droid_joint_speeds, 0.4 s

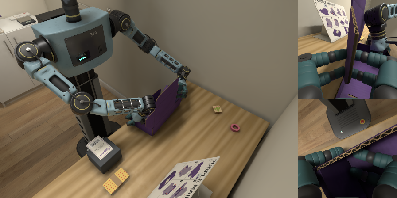R joints 51 -5 -83 56 71 -94 -3, 340 44 8, -42 -11 -90, 36 89 -27, 13, tips 19 -13 112, 19 16 106, -19 11 105, -19 -13 106. L joints -3 42 -6 74 138 -73 -11, 452 270 129, 40 -91 -4, -91 -40 12, 0, tips 19 7 108, 19 -6 108, -19 -9 108, -19 4 107. Torso joints 768. Base. Camera 864 -390 865, -49 52 -70, 73 68 0

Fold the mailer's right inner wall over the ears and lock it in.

[0.00, -0.04, 0.01, -0.09, 0.01, -0.01, -0.04, 1.00, 0.000, 0.000, 0.000, 0.000, 0.000, 0.000, 0.000, 0.000, 0.000, 0.000, 0.000, 0.000, 0.00, 0.00, 0.00, 0.00, 0.00, 0.00, 0.00, 1.00, 0.000, 0.000, 0.000, 0.000, 0.000, 0.000, 0.000, 0.000, 0.000, 0.000, 0.000, 0.000, 0.000, 0.000, 0.000, 0.000]
